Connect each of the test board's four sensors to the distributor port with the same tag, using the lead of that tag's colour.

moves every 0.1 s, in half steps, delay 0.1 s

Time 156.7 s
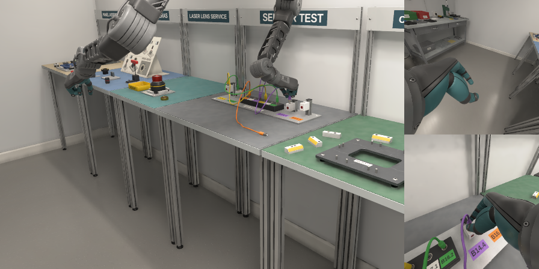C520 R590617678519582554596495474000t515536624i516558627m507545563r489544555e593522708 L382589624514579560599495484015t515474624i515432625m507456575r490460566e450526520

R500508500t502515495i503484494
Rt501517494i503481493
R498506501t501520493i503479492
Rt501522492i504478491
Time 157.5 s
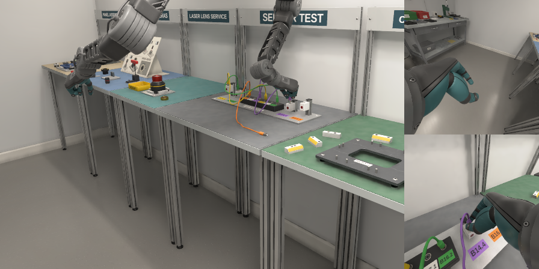C520 R590618678519582554596495474000t516537624i516557627m507545563r489544555e593523707 L382589624514579560599495484015t515474624i515432625m507456575r490460566e450526520

R494514502t503535482
R494516502i507464480
R494518502
R494518502i507463479
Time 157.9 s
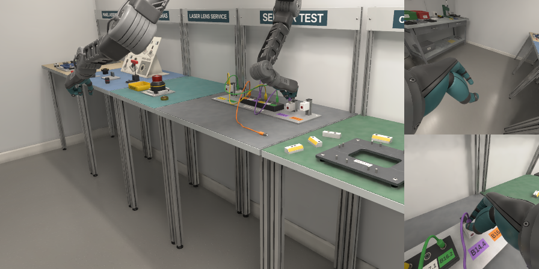C520 R590619678519582555596495474000t517538624i516557627m507545563r489544555e592523707 L382589624514579560599495484015t515474624i515432625m507456575r490460566e450526520

R494516502
hold
hold
R496506501
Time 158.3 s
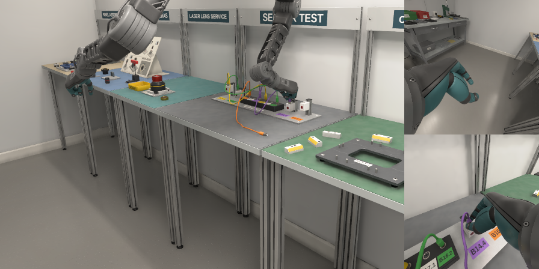C520 R590620678520581555596495474000t517538624i516558627m507545563r489544555e592524706 L382589624514579560599495484015t515474624i515432625m507456575r490460566e450526520

R499500502
R499498502
R499496502
R499496502
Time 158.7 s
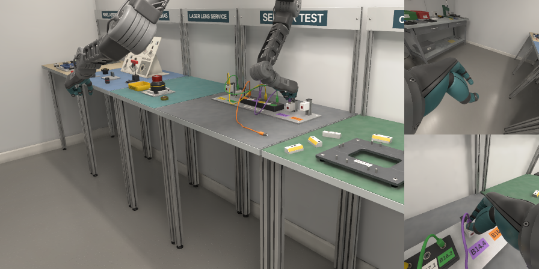C520 R590620678519582554596495474000t516537624i516557627m507545563r489544555e592524707 L382589624514579560599495484015t515474624i515432625m507456575r490460566e449526520

Rt504531485i507465482
Rt505534482i508463479
hold
Rt504527488i506470486
R498500501t501509497i502489497
R498504501t500499500i500501500
Rt500497500i500503500
R500500500t500495500i499504499
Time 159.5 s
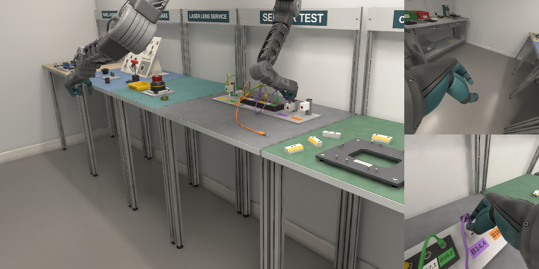C520 R590620678519582554596495474000t515537624i516559627m507545563r489544555e592523707 L382589624514579560599495484015t515474624i515432625m507456575r490460566e449526520

R500492500t500487500i499511498m500498503r500498504
R499482498t500491500i499510498m500499507r500499505
R499468490i500505499m500499507r500499505
R494452479496498501500i500499500m499500506r501499505
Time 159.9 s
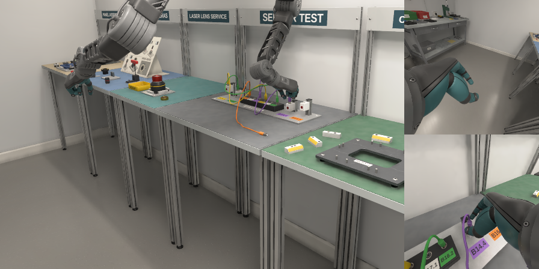C520 R589618678519582554596496474015t515526624i515569625m507543566r489542559e593523708 L382589624514579560599495484015t515474624i515432625m507456575r490460566e450526520

R489438468478498504500m499500502r501499505
R483432463461496509500m500500502r500499504
R479442462451494512500m500500502
R472460460448492513500i500499500r500499501
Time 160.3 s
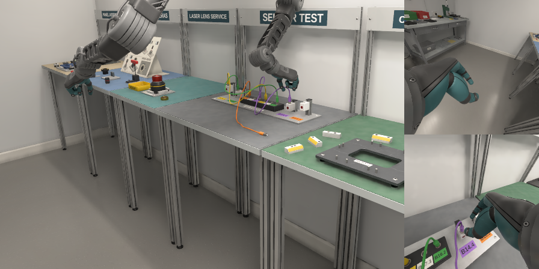C520 R587606672515590542597495476016t515525624i515569625m506543571r490541565e597516712 L382589624514579560599495484015t515474624i515432625m507456575r490460566e449526520

R469474459445490512500m500501502
R468482461446490509500
R466492462448488509500e496480516
R462498461448484507500
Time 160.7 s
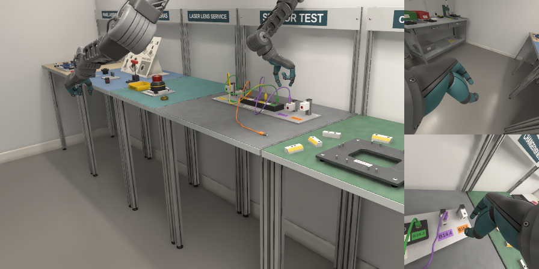C520 R580600662505600505599496484016t515525624i515568625m506543574r490540566e601508716 L382589624514579560599495484015t515474624i515432625m507456575r490460566e449526520

R459500458447482505500
R458502454449480504500
R455504451451476502500
R451504445452472499500
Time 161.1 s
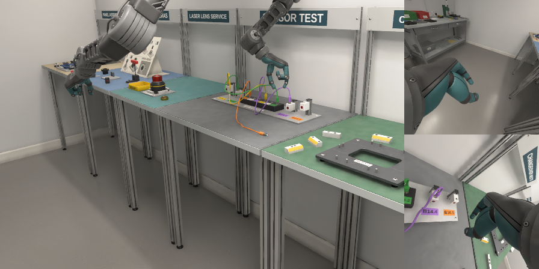C520 R572599651502595468600497498016t515525624i515568625m506544574r490540566e597508718 L382589624513579560599495484015t515474624i515432625m507456575r490460566e450526520

R445504439455468496500
R444506435458466493500
R442512429462462492500
R442522427466458491500
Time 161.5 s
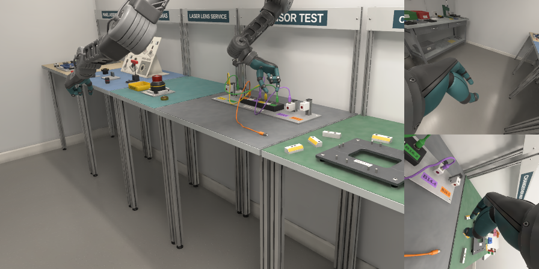C520 R561600638514579441598498521016t515525624i515568625m506544574r490540566e583519714 L382589624513579560599495484015t515474624i515432625m507456575r490460566e450526520

R444544429470456490500
R451568437476456490500
R466592454485462492500
R477608471490470495500
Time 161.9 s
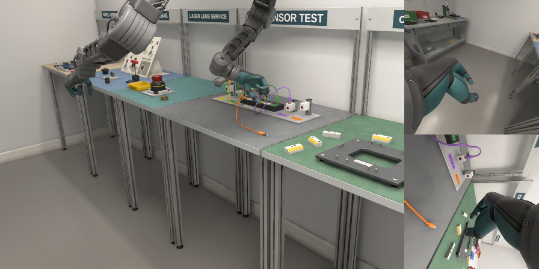C520 R550608623540563433586500551016t515525624i515568625m506544574r490540566e560533699 L382589624513579560599495484015t515474624i515432625m507456575r490460566e450526520

R491602490495484497500
R498584499500494500500
R501554504
R501530502
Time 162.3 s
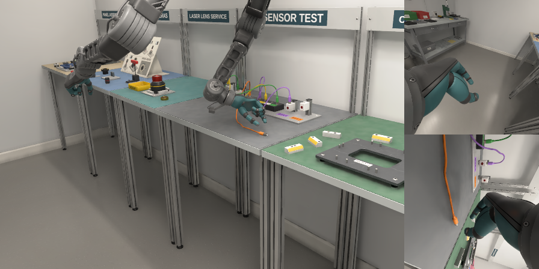C520 R548628619551558436578500563016t515525624i515568625m506544574r490540566e549540681 L382589624513579560599495484015t515474624i515432625m507456575r490460566e450526520

hold
hold
hold
R500508500
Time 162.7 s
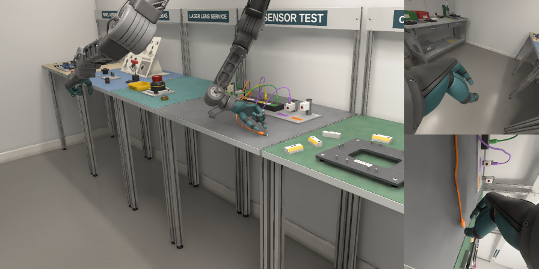C520 R548632619551558437578500562016t515525624i515568625m506544574r490540566e548541679 L382589624514579560599495484015t515474624i515432625m507456575r490460566e450526520

R501514502
R500520500
R501522502
R500518500
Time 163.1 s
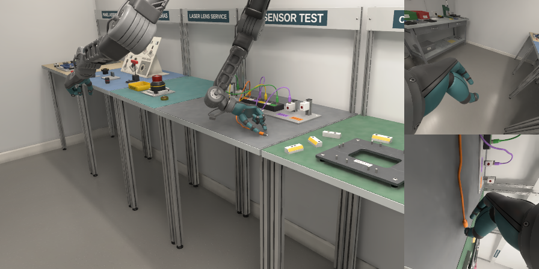C520 R548635619551559437578500562016t515525624i515568625m506544574r490540566e547541677 L382589624514579560599495484015t515474624i515432625m507456575r490460566e449526520

R500512500502500501500
R500506500
R500504500t501501500i500499500
R500504500500500500500t501507499i501493499m500500499r500500499
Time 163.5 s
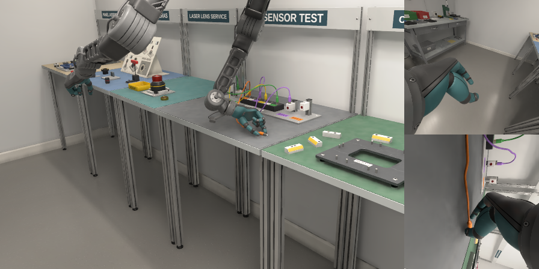C520 R548638620550559437578500562016t514525624i515568625m506544574r490540566e547542675 L382589624514579560599495484015t515474624i515432625m507456575r490460566e450526520

Rt502512497i502488497m500500497r500500497
Rt502512497i502487497
Rt502508498i502487497m500500497r500500497
Rt502511497i503483495m500500497r500500497
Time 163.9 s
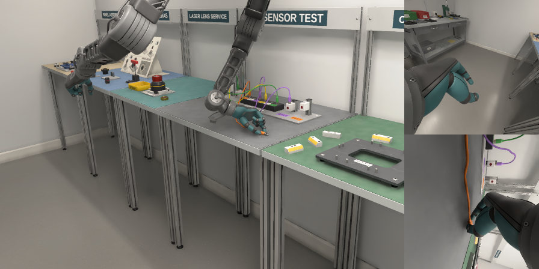C520 R549638620551559437578499563002t515536622i515564624m507544571r490540563e547542674 L382589624514579560599495484015t515474624i515432625m507456575r490460566e450526520

R498506499t502513496i504481493m500500497
Rm500500497r500500497
R495504497t501512495i503481493m500500497
R495504497t501512495m500500497r500501497
